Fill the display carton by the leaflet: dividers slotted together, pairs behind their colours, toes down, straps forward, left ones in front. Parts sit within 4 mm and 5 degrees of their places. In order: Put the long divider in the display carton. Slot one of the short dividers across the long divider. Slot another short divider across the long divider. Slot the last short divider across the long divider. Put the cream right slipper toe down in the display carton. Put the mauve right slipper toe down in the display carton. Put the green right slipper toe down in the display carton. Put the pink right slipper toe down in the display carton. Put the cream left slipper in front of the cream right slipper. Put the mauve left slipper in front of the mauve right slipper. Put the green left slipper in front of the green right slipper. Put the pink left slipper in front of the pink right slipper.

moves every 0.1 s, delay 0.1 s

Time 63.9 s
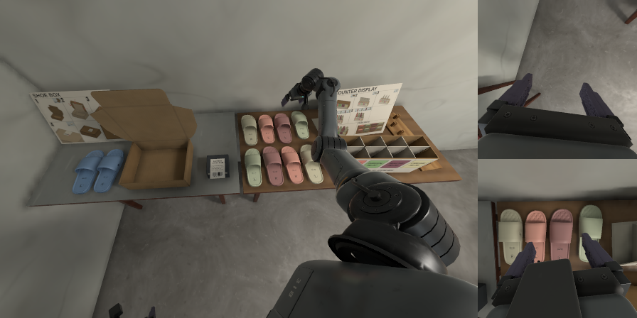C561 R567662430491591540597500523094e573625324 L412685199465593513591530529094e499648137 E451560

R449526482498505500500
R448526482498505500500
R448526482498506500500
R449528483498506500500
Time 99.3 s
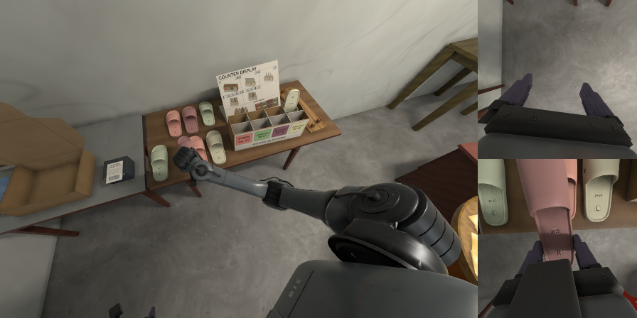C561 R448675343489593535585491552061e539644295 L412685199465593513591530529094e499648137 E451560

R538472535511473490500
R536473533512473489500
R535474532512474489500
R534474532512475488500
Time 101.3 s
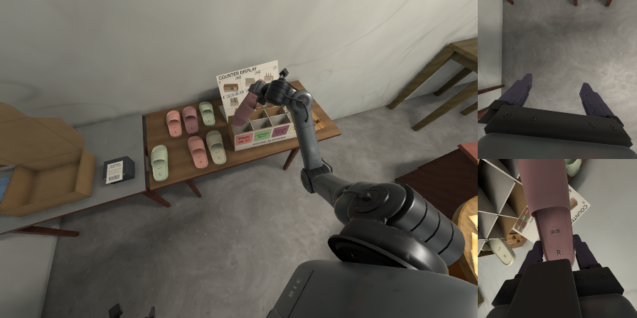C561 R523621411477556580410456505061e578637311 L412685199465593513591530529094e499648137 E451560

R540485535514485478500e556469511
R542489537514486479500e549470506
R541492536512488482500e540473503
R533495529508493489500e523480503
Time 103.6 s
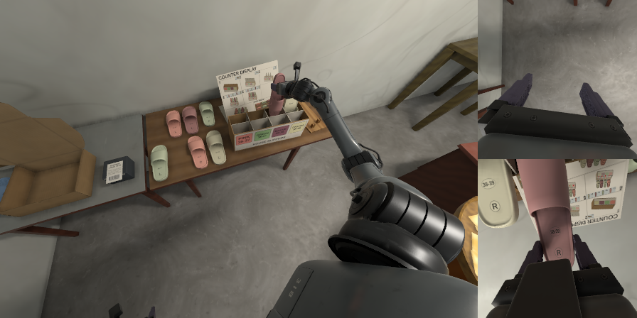C561 R549637435476547585404500473061e603625310 L412685199465593513591530529094e499648137 E451560

R500536500e498508493
R500535500e497507494
R500533500e496507495
R500526500e497506496
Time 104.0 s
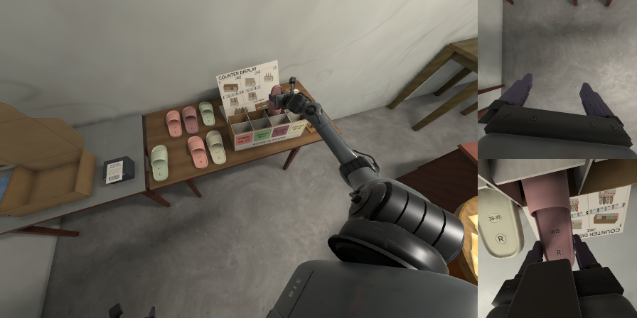C561 R549653435476547585404500473061e601629307 L412685199465593513591530529094e499648137 E451560

R500519500e497504497
R500514500
R500511500
R500506500
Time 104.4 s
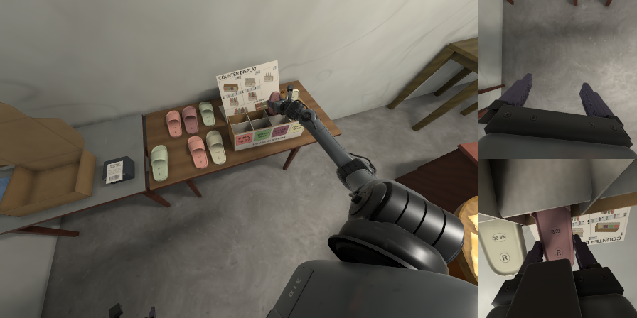C561 R549660435476547585404500473061e600630306 L412685199465593513591530529094e499648137 E451560

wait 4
R500500501500500500526
hold
hold
hold
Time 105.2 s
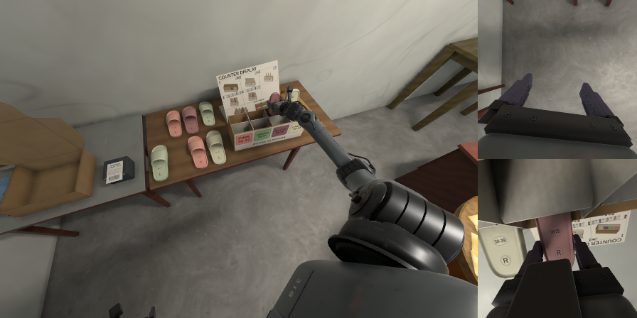C561 R549661435476547585404500473061e600630306 L412685199465593513591530529094e499648137 E451560

hold
hold
hold
hold
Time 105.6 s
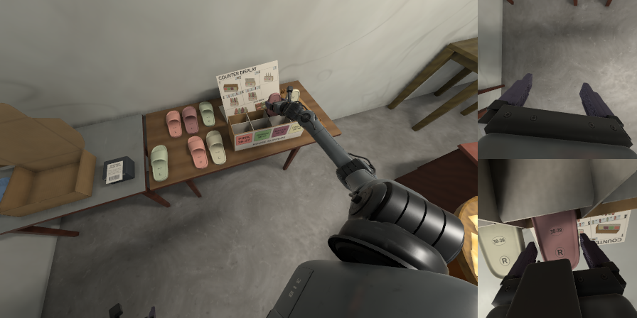C561 R549661435476547585404500473087e600630306 L412685199465593513591530529094e499648137 E451560

R501496494
R504490485
R506482479
R507473478e516500485
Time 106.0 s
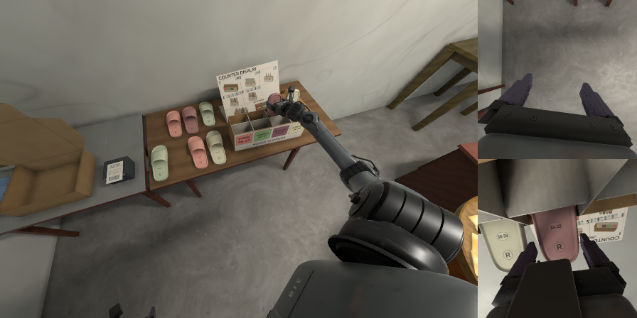C561 R550656429476547585404500473087e605630302 L412685199465593513591530529094e499648137 E451560

R505464483e512498491
R502456492e507493502
R500456498e503491509
R500466501e500493509
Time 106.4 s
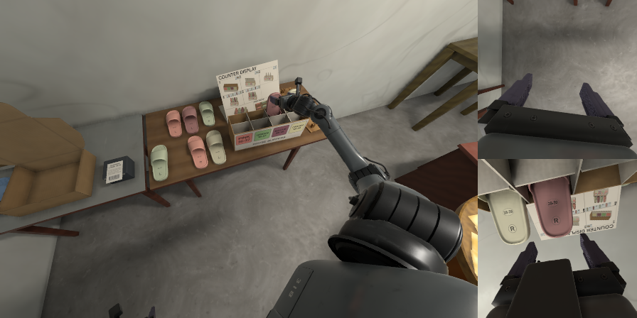C561 R552638424476547585404500473087e608628302 L412685199465593513591530529094e499648137 E451560

R500480500
hold
R500499500
hold
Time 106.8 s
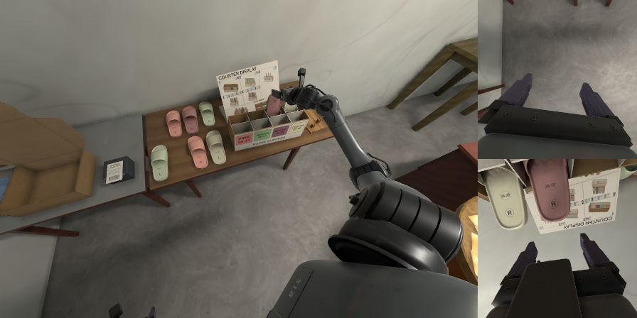C561 R552633424476547585404500473087e608627303 L412685199465593513591530529094e499648137 E451560

hold
B504499503
B513496511
B527491522
B540487533
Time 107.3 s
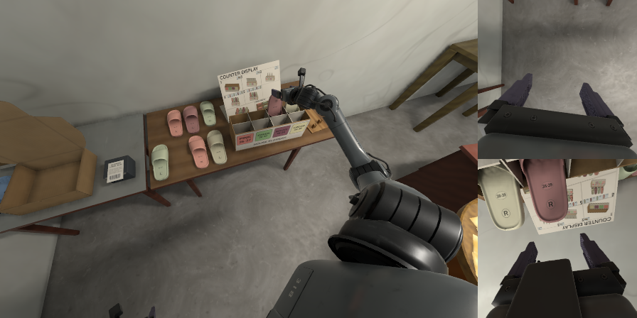C561 R552634424476547585404500473087e606627306 L412685199465593513591530529094e499648139 E451560

B549485541
B554484545
B556484546
B553485544
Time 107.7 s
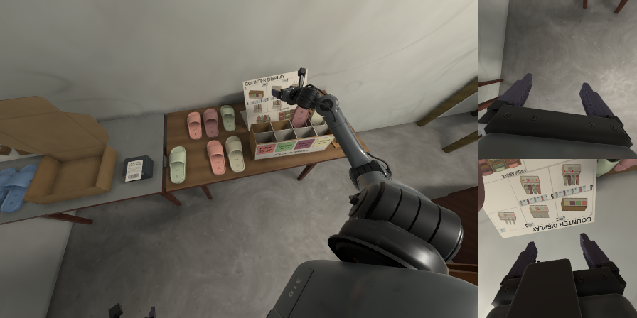C561 R552633424476547585404500473087e605627308 L412685199465593513591530529094e499648139 E451560

B546486538
B535489530
B522493519
B509498508
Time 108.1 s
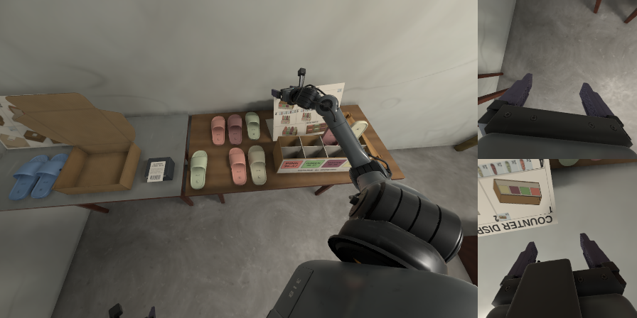C561 R552633425476547585404500473087e608627304 L412685200465593513591530529094e499648137 E451560

hold
hold
hold
hold
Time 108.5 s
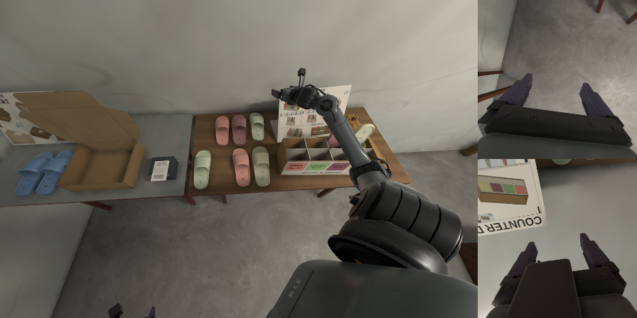C561 R552634424476547585404500473087e608627303 L412685199465593513591530529094e499648137 E451560

hold
hold
hold
hold
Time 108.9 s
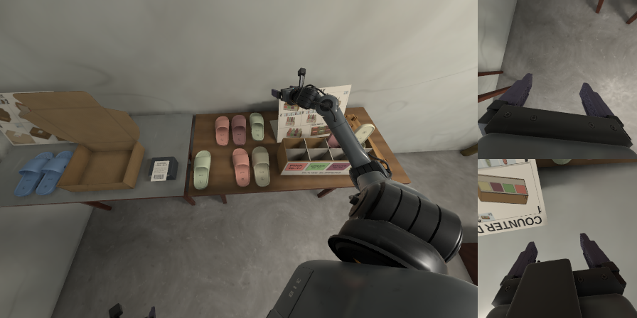C561 R552633424476547585404500473087e608627303 L412685199465593513591530529094e499648137 E451560

R499505500497504506507
R498511500493508512500
R495517499490512517500
R494519499488515521500
